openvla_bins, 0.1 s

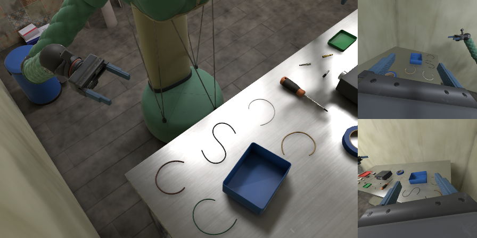R -173 -86 938, 89 42 -19, -46 76 -46, 87. L 559 -345 1014, -61 72 -34, -77 -42 49, 110. Camera 1869, -8 -56 -83

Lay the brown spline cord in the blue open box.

138 141 138 131 121 133 169 128 128 128 128 128 128 255
